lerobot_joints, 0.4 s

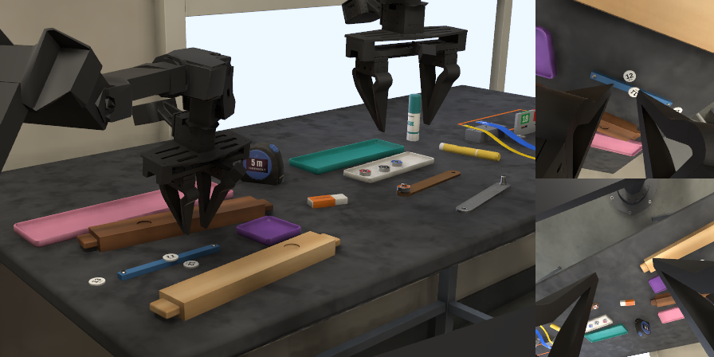R joints 52 8 81 -2 91 53, 315 -158 199, 3 -2 -100, 3 100 -2, 66. L joints 49 45 49 -9 82 68, 455 59 60, 17 4 -99, -31 95 -1, 29. Camera -385 430 406, 83 -47 -30, -50 -87 0
{"right_j1.pos": 51.7, "right_j2.pos": 8.2, "right_j3.pos": 80.9, "right_j4.pos": -2.1, "right_j5.pos": 90.6, "right_j6.pos": 53.4, "right_grip.pos": 100, "left_j1.pos": 49.3, "left_j2.pos": 44.9, "left_j3.pos": 48.7, "left_j4.pos": -8.9, "left_j5.pos": 82.0, "left_j6.pos": 68.3, "left_grip.pos": 44}

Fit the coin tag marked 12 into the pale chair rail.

{"right_j1.pos": 51.7, "right_j2.pos": 8.2, "right_j3.pos": 80.9, "right_j4.pos": -2.1, "right_j5.pos": 90.6, "right_j6.pos": 53.4, "right_grip.pos": 100, "left_j1.pos": 49.3, "left_j2.pos": 46.3, "left_j3.pos": 49.0, "left_j4.pos": -9.1, "left_j5.pos": 81.1, "left_j6.pos": 68.7, "left_grip.pos": 44}
